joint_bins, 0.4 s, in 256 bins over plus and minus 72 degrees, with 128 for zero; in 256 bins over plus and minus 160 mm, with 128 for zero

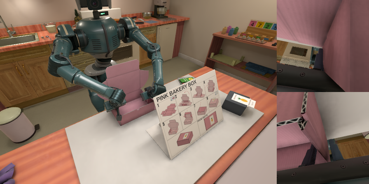R joints 87 19 -116 64 -55 90 40, 438 -128 858, -57 4 -82, -4 -100 -2, 34. L joints 77 4 -107 39 -60 108 32, 441 95 847, -71 3 -70, -4 -100 0, 2. Torso joints 400. Base. Camera 1007 -310 1426, -66 42 -61, 55 84 -1

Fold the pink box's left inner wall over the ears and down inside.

127 128 128 127 127 128 127 21 128 128 128 128 128 128 128 8 128 128 128 128
